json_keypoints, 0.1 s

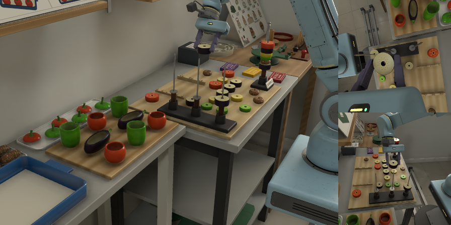R 524 -29 259, 1 61 -79, 100 -2 0, 45. Camera -20 1098 636, 45 -78 -45, -86 -51 2
{"arm": {"points": [522.5, -102.6, 353.9, 491.8, -28.5, 259.0, 556.9, -30.0, 259.0]}}

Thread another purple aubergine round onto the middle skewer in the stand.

{"arm": {"points": [523.9, -83.2, 353.9, 495.8, -9.2, 259.0, 555.4, -10.5, 259.0]}}
